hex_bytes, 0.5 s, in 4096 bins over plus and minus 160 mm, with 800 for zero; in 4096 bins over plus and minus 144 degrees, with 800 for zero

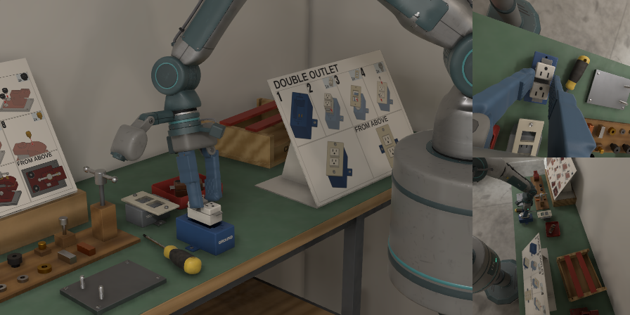R -82 600 1412, 15 95 -28, -71 -9 -70, 30. Base. Camera 1555, 0 34 94, 100 1 0

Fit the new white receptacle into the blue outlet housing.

7C87E589A7E67FA7F7D08800800800
